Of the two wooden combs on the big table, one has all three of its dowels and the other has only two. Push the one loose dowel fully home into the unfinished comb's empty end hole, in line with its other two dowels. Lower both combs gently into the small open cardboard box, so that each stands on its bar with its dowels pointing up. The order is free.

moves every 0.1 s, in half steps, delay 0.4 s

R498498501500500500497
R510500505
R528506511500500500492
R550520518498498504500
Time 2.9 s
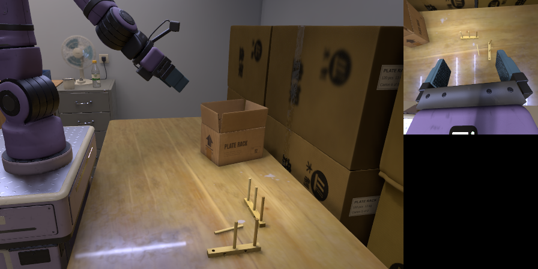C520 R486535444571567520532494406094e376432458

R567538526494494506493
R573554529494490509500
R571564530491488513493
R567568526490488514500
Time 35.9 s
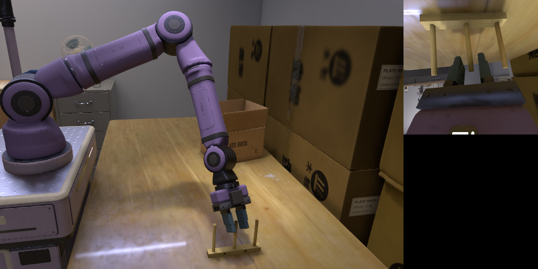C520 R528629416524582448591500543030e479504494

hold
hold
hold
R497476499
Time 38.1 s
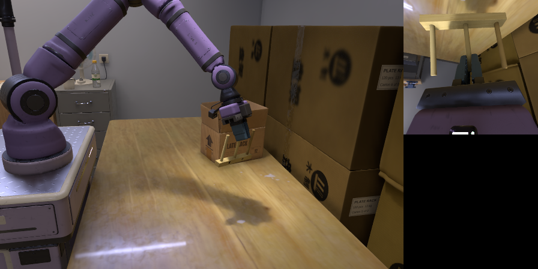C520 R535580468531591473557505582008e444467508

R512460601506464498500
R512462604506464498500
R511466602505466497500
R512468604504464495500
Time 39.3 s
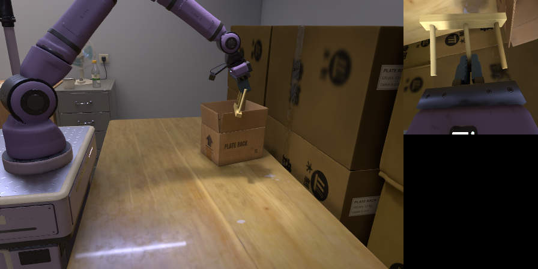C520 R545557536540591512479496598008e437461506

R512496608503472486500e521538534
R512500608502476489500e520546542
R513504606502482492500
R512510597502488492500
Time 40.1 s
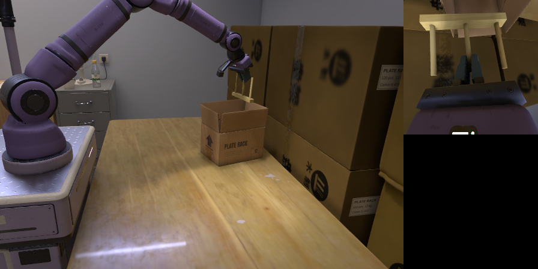C520 R552554584543583534439499579008e446475517

hold
hold
hold
R499496498
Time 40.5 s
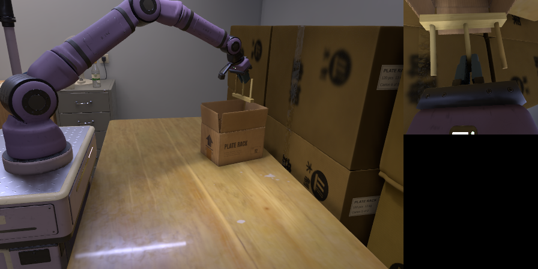C520 R554558598544582536436500577008e448485525

hold
R499510498
R499532498
R499560498
R501586497502502499500
R501604497
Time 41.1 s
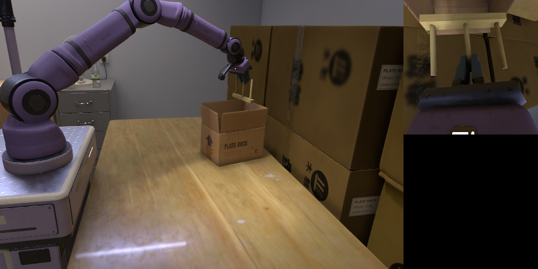C520 R554559599544582536436500577008e449486526

R499606498500502500500
R497608499
R497608499
R497606499
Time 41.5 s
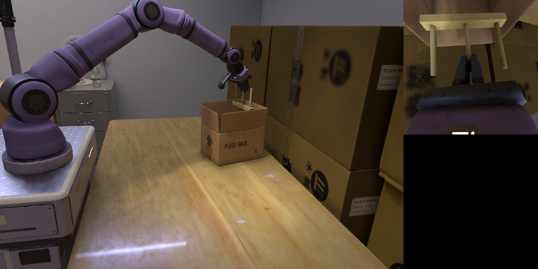C520 R554572599544582536437500578008e451491527

R499608498
R499600498
R499584498
R497566499
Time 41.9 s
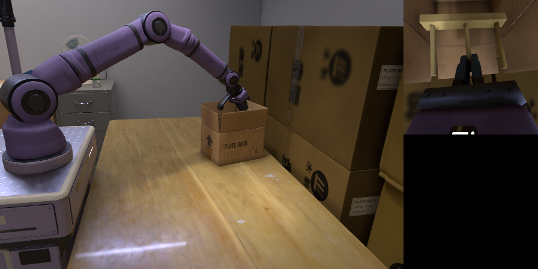C520 R554596599545582535438500578008e457502530

R497544499
R497522499
R499506498
hold
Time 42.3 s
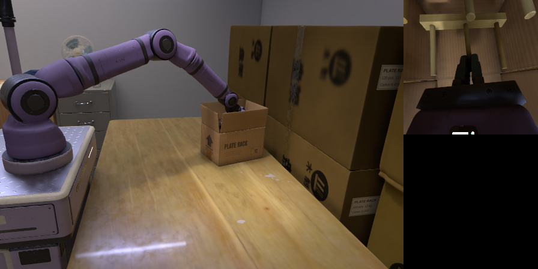C520 R554618599545582535438500578008e462517532

hold
hold
R497500499
R497504499
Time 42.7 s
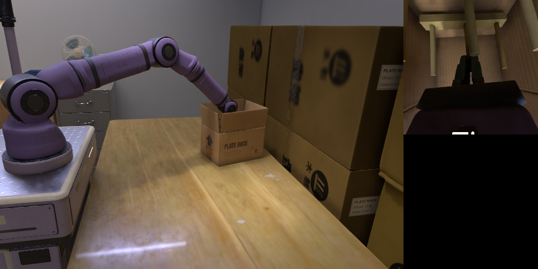C520 R554625599545582536438500578008e463521533

R499506498
R499504498
R499504498
R497504499
R499504498
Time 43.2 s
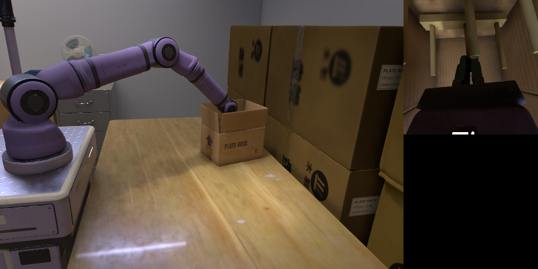C520 R554626599545582536438500578008e463522533

R499496498
hold
hold
hold
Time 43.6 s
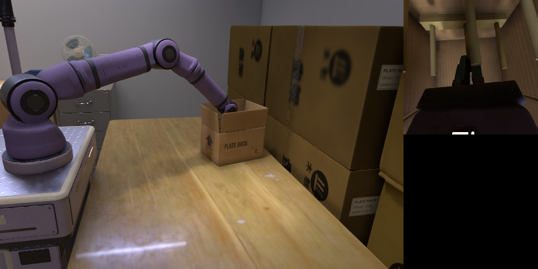C520 R554628599545582536438500578008e464523533

hold
hold
R498498501500500500516
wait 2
R499496498
hold
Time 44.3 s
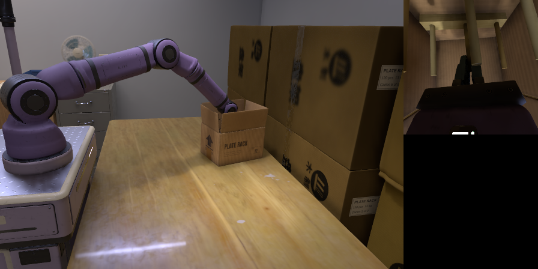C520 R554627598545582536438500578008e464523533

hold
R497478499
R497456499
R499434498
R499420498
R497402499
